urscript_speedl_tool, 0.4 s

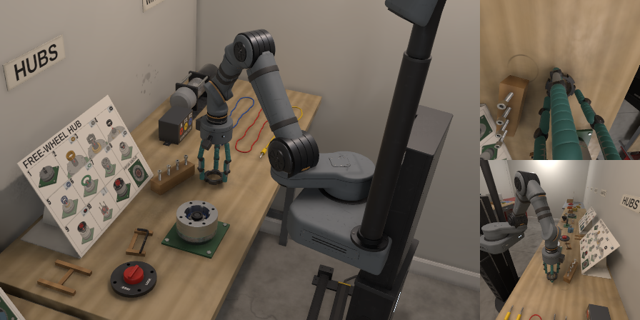R -20 980 1410, 0 100 0, 91 0 42, 69. Base. Camera 1013, 4 55 84, 100 -7 0

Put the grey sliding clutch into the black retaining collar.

speedl(in_tool([-0.126, -0.082, -0.107, -0.01, 0.01, -0.16]), a=5)
rq_move(134)
set_base([0.000, 0.000, 0.000])
